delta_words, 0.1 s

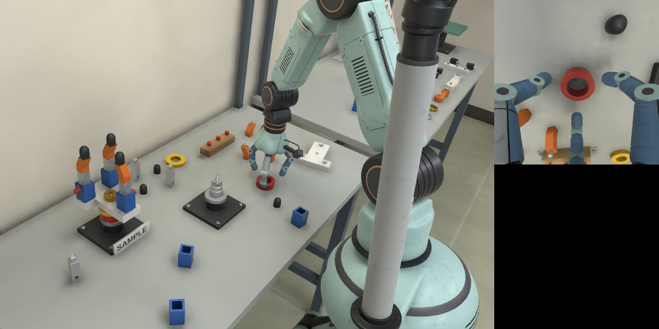R 139 768 1072, 0 100 0, -96 0 -29, 76, tips 0 -46 146, 40 23 146, -40 23 146. Base. Camera 1609, 6 57 82, 99 -11 0

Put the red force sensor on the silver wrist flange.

R down 7 close 5t500505500i496498500m504497500 B500500500
